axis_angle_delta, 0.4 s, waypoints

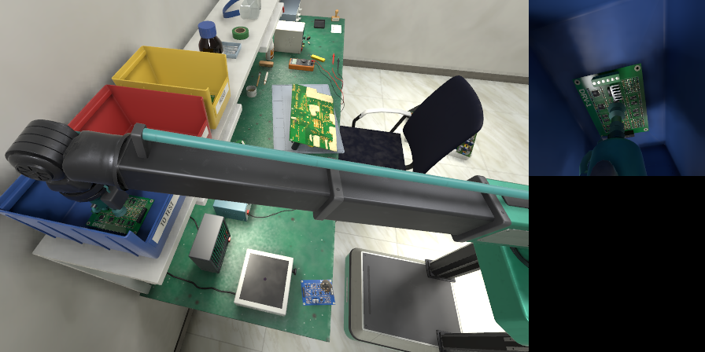R 1030 180 483, 0 0 -100, 0 -100 0, 0. Camera 693 328 927, 13 -55 -83, -98 -20 -1

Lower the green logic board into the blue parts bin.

position: 0.0 0.0 -0.4
